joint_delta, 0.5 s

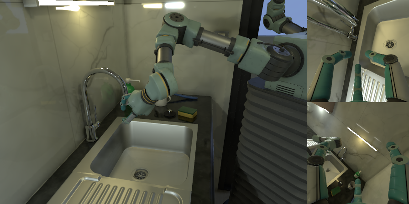R joints 103 17 -27 120 -125 87 -73, 331 62 1533, 31 95 -7, 95 -30 4, 142, tips 0 -82 147, 71 41 147, -71 41 147. L joints 115 35 100 113 77 116 68, 295 666 1065, 72 19 -67, -6 -94 -34, 38, tips 0 30 147, 22 -13 147, -22 -13 147. Torso joints 417. Camera -372 955 1434, 78 -47 -41, -52 -85 -2

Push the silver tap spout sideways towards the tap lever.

R511499501484506500493500 L426398575503611460547499t500497500i500499500m500499500
